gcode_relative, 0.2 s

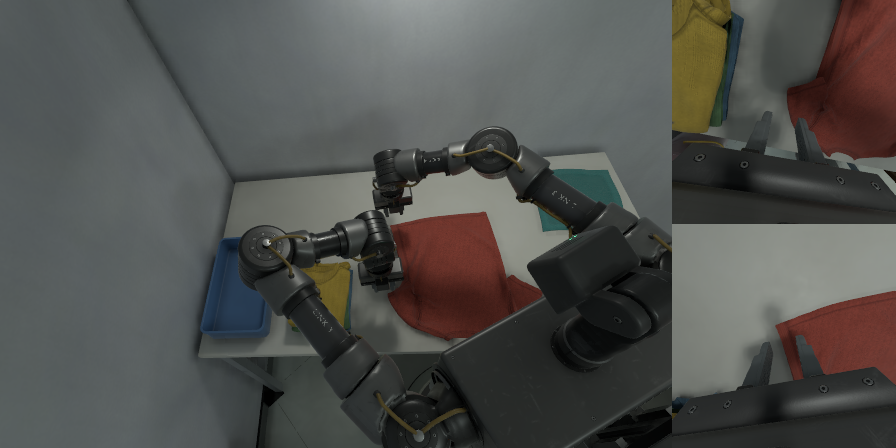R 624 -28 107, 11 -10 -99, -37 -93 6, 34. L 413 127 118, -2 -5 -100, -38 -92 6, 34. Base. Camera 35 304 1074, 55 -13 -83, -42 -89 -14

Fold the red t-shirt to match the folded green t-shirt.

T1 G91 G1 X-0.6 Y-0.1 Z-3.8 A0.2 B0.2 C0.0 S33.6
T2 G91 G1 X-0.2 Y-1.0 Z-4.4 A0.0 B0.0 C0.3 S33.5
